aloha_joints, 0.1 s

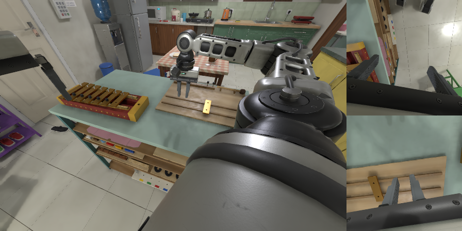R joints 77 90 -72 109 93 -95 83, 344 -443 123, -1 3 -100, 90 43 0, 25. L joints 117 8 -93 77 -64 97 -109, 428 -20 275, 0 0 -100, 0 100 0, 110. Torso joints 383. Base. Head -51 44. Camera 92 -63 430, 45 -55 -70, -77 -63 0
[2.039, 0.135, -1.615, 1.349, -1.122, 1.689, -1.908, 1.00, 1.347, 1.578, -1.265, 1.894, 1.631, -1.650, 1.445, 0.22, 0.383, 0.000, 0.000, 0.000, -0.885, 0.775]

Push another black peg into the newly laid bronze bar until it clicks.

[2.039, 0.134, -1.615, 1.349, -1.122, 1.689, -1.909, 1.00, 1.324, 1.620, -1.256, 1.797, 1.561, -1.622, 1.320, 0.22, 0.383, 0.000, 0.000, 0.000, -0.885, 0.775]
